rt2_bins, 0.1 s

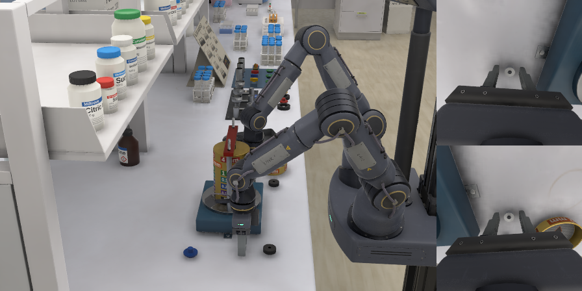R 429 -104 14, 0 -1 -100, 1 -100 1, 43. L 440 279 14, 0 0 -100, 0 -100 0, 44. Base. Camera 366 1584 937, 10 -90 -43, -99 -10 -1

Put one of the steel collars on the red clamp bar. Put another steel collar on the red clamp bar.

0 129 128 128 130 128 126 226 128 128 128 127 127 128 226 128 128 128
